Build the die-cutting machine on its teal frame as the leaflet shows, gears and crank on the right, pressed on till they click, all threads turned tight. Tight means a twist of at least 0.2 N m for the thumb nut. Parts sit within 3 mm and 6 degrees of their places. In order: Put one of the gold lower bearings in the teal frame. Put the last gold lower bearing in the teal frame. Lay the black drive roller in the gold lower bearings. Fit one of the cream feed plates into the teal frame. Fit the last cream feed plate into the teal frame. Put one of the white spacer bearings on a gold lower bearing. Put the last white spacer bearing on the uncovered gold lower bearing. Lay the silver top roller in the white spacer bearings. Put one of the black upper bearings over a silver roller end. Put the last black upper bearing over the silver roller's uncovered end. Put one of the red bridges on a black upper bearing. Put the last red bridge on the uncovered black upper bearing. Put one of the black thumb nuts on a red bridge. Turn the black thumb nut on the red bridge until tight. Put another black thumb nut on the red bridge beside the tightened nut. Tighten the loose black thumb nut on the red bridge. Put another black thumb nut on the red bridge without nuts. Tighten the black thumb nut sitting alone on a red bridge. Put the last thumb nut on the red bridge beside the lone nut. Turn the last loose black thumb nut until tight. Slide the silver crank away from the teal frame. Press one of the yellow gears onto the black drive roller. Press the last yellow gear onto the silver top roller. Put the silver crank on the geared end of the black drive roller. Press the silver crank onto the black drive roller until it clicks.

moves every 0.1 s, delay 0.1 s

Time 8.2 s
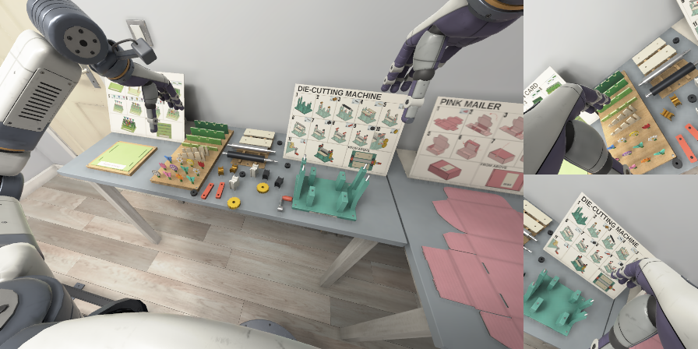C546 R557534327500600500523500597096t515488623i521606624m504606625r487607622l472604602e619516264 L436561363500600500477500403096t515512623i521394624m504394625r488393622l472396602e376561298

hold
B500501495
B500504484
B500507467
B500510452
B499513439
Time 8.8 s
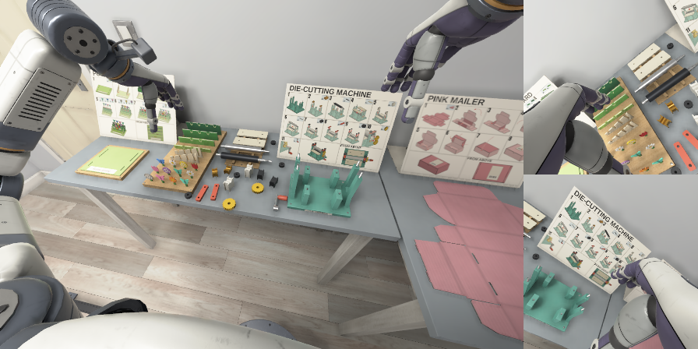C546 R557534327500600500523500597096t515488623i521606624m504606625r487607622l472604602e618516266 L436561363500600500477500403096t515512623i521394624m504394625r488393622l472396602e375561296

B499515431
B498516427
B497516427
B497515433
B497512441
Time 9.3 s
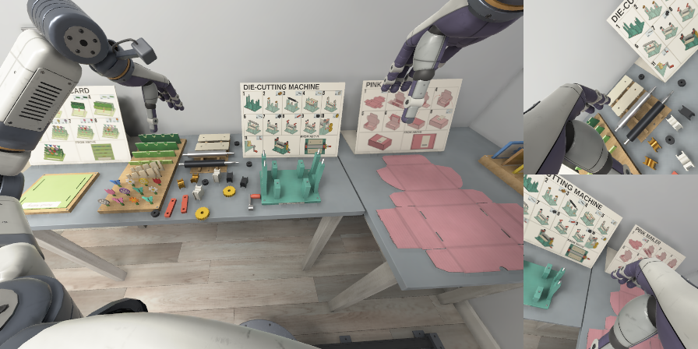C546 R557534327500600500523500597096t515488623i521606624m504606625r487607622l472604602e618516267 L436561363500600500477500403096t515512623i521394624m504394625r488393622l472396602e375561296

B496509455
B497506471
B499503487
hold
hold
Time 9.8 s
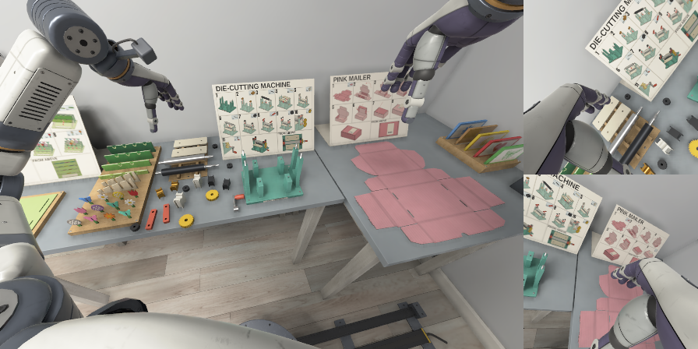C546 R557534327500600500523500597096t515488623i521606624m504606625r487607622l472604602e619516264 L436561363500600500477500403096t515512623i521394624m504394625r488393622l472396602e376561299

hold
hold
hold
hold
hold
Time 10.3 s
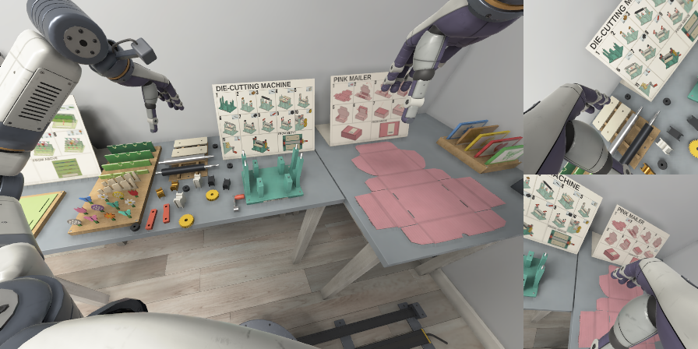C546 R557534327500600500523500597096t515488623i521606624m504606625r487607622l472604602e619516264 L436561363500600500477500403096t515512623i521394624m504394625r488393622l472396602e376561299

L497505499500502500500t500489501i500511501m500512500r500512500l500509504
L495510498500504500500
L493513498500504500500t500487501i500513500m500512500r500511500l500506503
L492514498500505500500t500488500i500511500m500512500r500512500l501508503
L490519498500507500500t500488500i500512500m500512500r500512500l501519503
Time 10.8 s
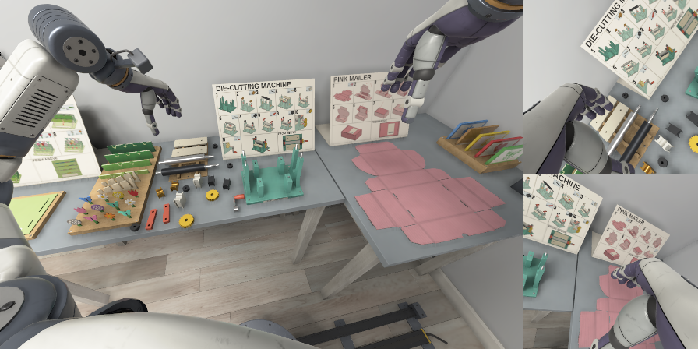C546 R557534327500600500523500597096t515488623i521606624m504606625r487607622l472604602e619516264 L434565363500600500472500404075t515499625i521409625m504408625r488407622l472404606e374561295

L488524497500509500500t500489500i500512500m500512500r500512500l500518502
L486527496500509500500t500489500i500512500m500512500r500512500l500513500
L485528495500509500500t500490500i500512500m500512500r500512500l500510500
L485529495500510500500t500491500i500511500m500511500r500512500l500505500
L485529496500510500500t500491500i500505500m500505500r500505500l500504500
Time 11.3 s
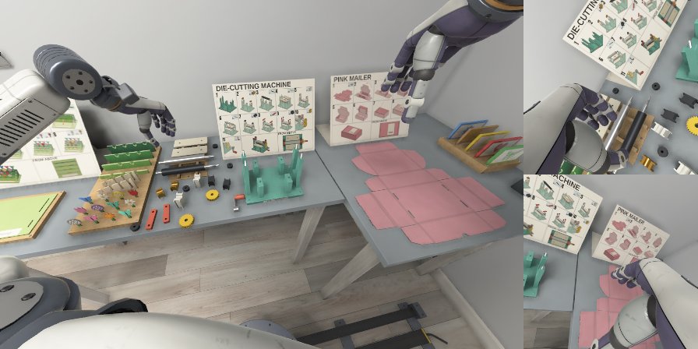C546 R557534327500600500523500597096t515488623i521606624m504606625r487607622l472604602e619516264 L428578361500600500458500409038t515481625i521429626m504428625r488427622l473428609e367558282

L485529496500510499500t500497500i500503500m500504500r500504500
L485529496500510499500t500496500
L484529496500510500500t500495498i500504499m500503499
L484529496500510500500t500499500i500501500m500501500
L485529496500510500500t499500500i500499500
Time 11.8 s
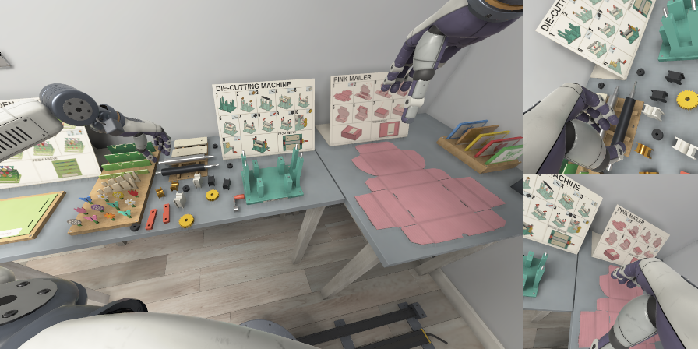C546 R557534327500600500523500597096t515488623i521606624m504606625r487607622l472604602e619516264 L420593359500600500442499418023t515472624i521435625m504434625r488433622l472431609e363550271

L485529496500510500500t500501500m500499500
L485529496500510500500i500499500
L486529496500510500500
L486528496500510500500
L486527496500509500500
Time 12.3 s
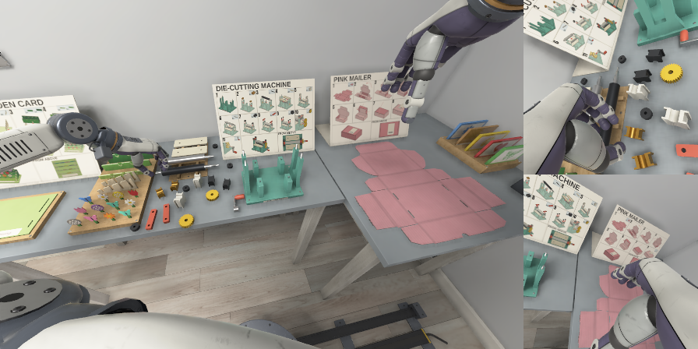C546 R557534327500600500523500597096t515488623i521606624m504606625r487607622l472604602e619516264 L413607357500600500429500430025t515473624i521433625m504433625r488433622l472431609e362546267

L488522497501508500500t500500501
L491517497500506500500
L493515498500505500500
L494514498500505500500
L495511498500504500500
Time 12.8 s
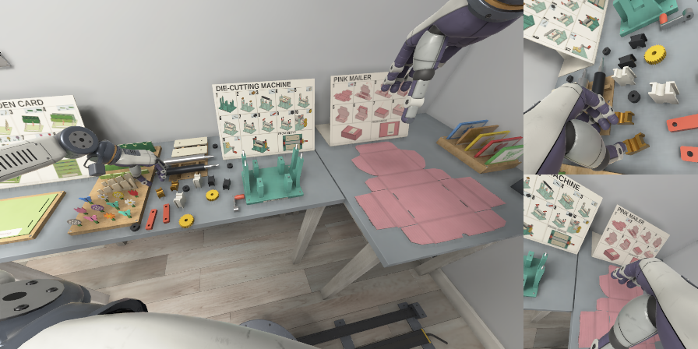C546 R557534327500600500523500597096t515488623i521606624m504606625r487607622l472604602e619516264 L407617355500600500421500439025t515473625i521433625m504433625r488433622l472431609e362547268

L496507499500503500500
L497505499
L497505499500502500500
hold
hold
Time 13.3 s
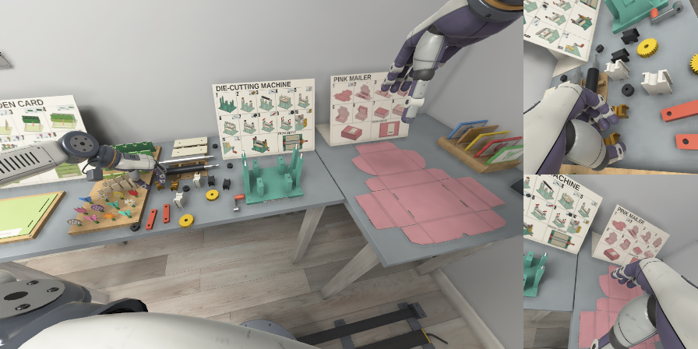C546 R557534327500600500523500597096t515488623i521606624m504606625r487607622l472604602e619516264 L405621355500600500418500443025t515473625i521433625m504433625r488433622l472431609e362548269

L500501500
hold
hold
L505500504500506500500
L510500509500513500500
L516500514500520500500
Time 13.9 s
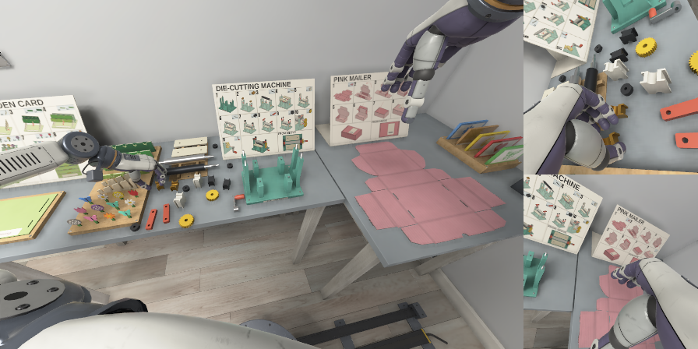C546 R557534327500600500523500597096t515488623i521606624m504606625r487607622l472604602e618516264 L406621355500600500417500445025t515473625i521433625m504433625r488433622l472431609e362549270

L520500517500525500500
L520500516500524500500
L516500513500520500500
L510499508500513501500
L506499505500509500500
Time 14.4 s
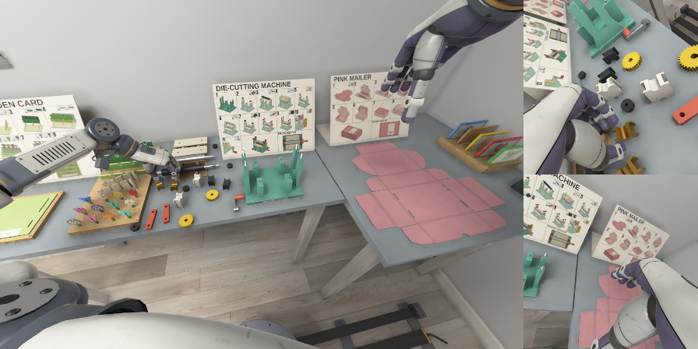C546 R557534327500600500523500597096t515488623i521606624m504606625r487607622l472604602e618515264 L415621362500600500402500479025t515473625i521433625m504433625r488433622l472431609e368564283

L503500502
L502500501
L500500500
hold
hold
L500508497
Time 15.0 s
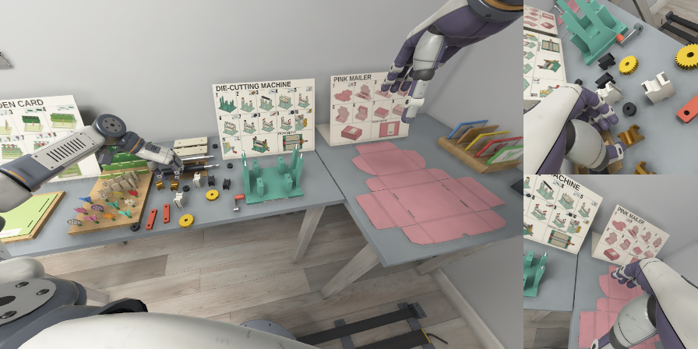C546 R557534327500600500523500597096t515488623i521606624m504606625r487607622l472604602e619516264 L416621363500600500401500487025t515473625i521433625m504433625r488433622l472431609e370567286

L500516495
L500521494
L500520496500501501500
L501516498
L501512499
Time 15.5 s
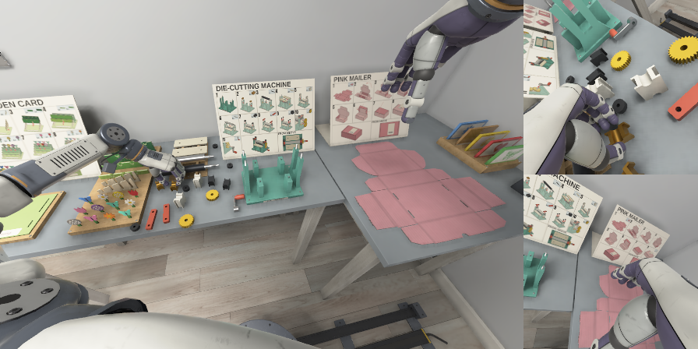C546 R557534327500600500523500597096t515488623i521606624m504606625r487607622l472604602e619516264 L416628361500600500401500487025t515473625i521433625m504433625r488433622l472431609e369568285

hold
L500502500
hold
hold
Lt500494500i500505500m500504500r500505500l500505500
hold
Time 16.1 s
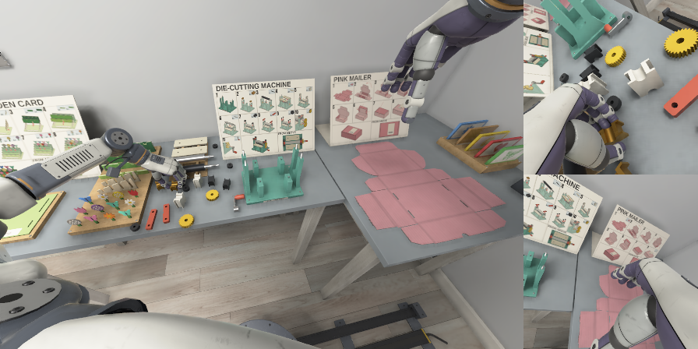C546 R557534327500600500523500597096t515488623i521606624m504606625r487607622l472604602e619516264 L416631361499600500401499488025t515473625i521433625m504433625r488433622l472431609e370569285

Lt500494500i500505500m500505500r500506500l500505500
Lt500498499i500501500m499500500r500504500l500505500
Lt501490497i500504498m500501499r500503500
Lt501483494i500508497m500503498r500502499
Lt501482494i500509497m501504498r500503499
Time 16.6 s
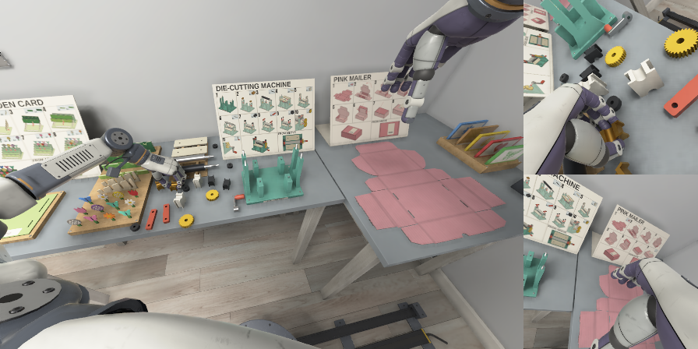C546 R557534327500600500523500597096t515488623i521606624m504606625r487607622l472604602e619516264 L416631361499600500401499488017t515468624i521436625m504436625r487440622l472439609e370569285

Lt501487496i499508498
L500492500r500501500
L500480500t501487496i499509498
L503463500e497487499
L508447500t501486495i500509497e497485499
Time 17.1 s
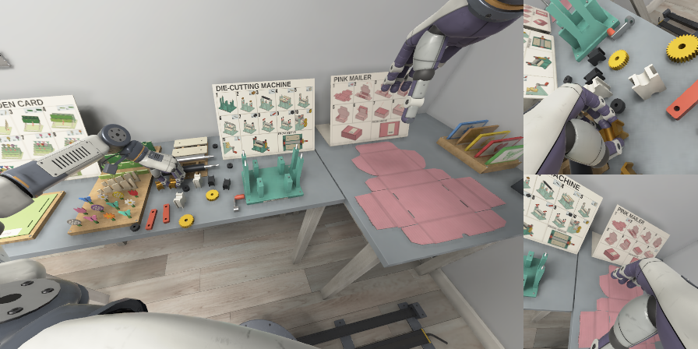C546 R557534327500600500523500597096t515488623i521606624m504606625r487607622l472604602e619516264 L417626361499600500401499488016t515467624i521436626m504436625r487442622l472439609e370568285

L513435501500500499500t501484495i500510497m500505499r500501500e499487502
L516432501t501482494i499511496m500506498e502490507
L525437502500499499500e506495513
L537446503500499498500i499512496
L552461504500499497500
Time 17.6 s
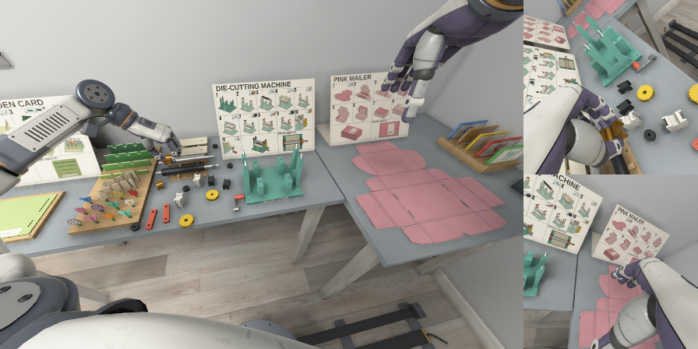C546 R557534327500600500523500597096t515488623i521606624m504606625r487607622l472604602e619516264 L426595362501600501401501487016t515467624i520437625m504436625r487442622l472439609e370562288

L563479505500499497500
L569494505500499497500
L572499504501499496500
L571500505501499496500e530511532
L570500504501499496500e532508531
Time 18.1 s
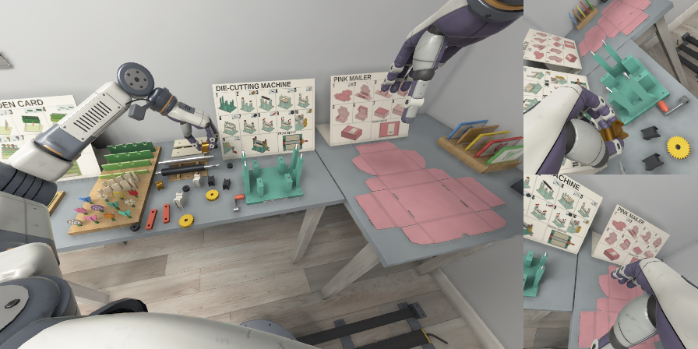C546 R557534327500600500523500597096t515488623i521606624m504606625r487607622l472604602e618515264 L458587364506600501401506485016t515467624i521437625m504436625r487442622l472439609e381568303

L571500504501499496500
L570500504501499496500
L570500505501499496500
L571500505501499496500
L570500505501498496500
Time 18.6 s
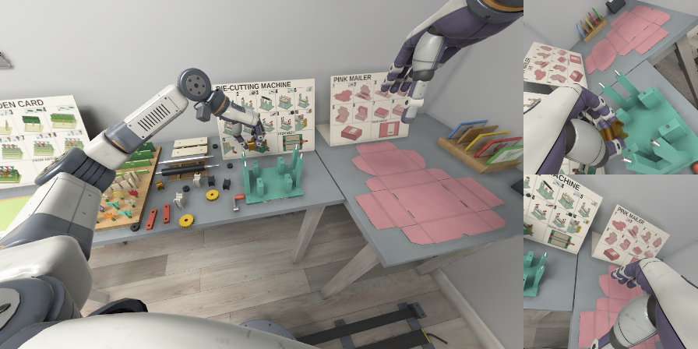C546 R557534327500600500523500597096t515488623i521606624m504606625r487607622l472604602e619516264 L494587366512599502402512484016t515467624i521437625m504436625r487442622l472439609e400572318

L569501505501498496500e549501522
L563502504501499497500e546499518
L549503503501499498500e537500512
L535504503501499498500e527502507
L522504502e518502504
